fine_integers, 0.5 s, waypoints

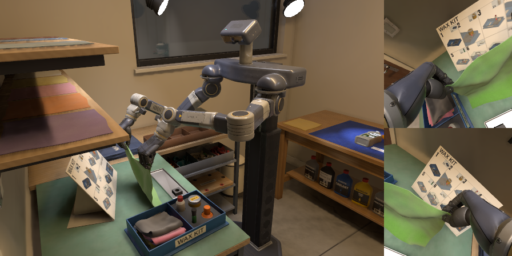R 603 -219 1032, -1 14 -99, 100 1 0, 0, tips 16 38 125, 25 49 125, 5 48 126, -10 43 56, -22 41 51. L 585 18 1029, 0 -9 -100, -100 6 0, 0, tips 14 -39 125, 24 -49 125, 4 -47 126, -10 -43 56, -22 -42 51. Base. Camera 955 988 1576, -49 -80 -35, -85 53 -3
60292,-21860,103202,-21339,-21603,-1433,0,1570,3799,12509,2547,4895,12532,480,4798,12621,-1010,4260,5580,-2160,4133,5105,58480,1782,102903,21048,-22460,931,0,1421,-3878,12492,2424,-4902,12534,409,-4735,12604,-1045,-4329,5563,-2198,-4176,5099,0,0,0

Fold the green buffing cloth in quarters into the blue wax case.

59847,-21817,104402,-21316,-21553,-1427,58,1692,5579,11893,2165,4011,12235,498,3929,12142,-1030,4286,5537,-2117,4131,5112,58310,1889,103503,21052,-22456,929,0,1683,-5650,11854,2138,-4093,12228,485,-3943,12165,-1065,-4295,5553,-2124,-4094,5163,0,12,10
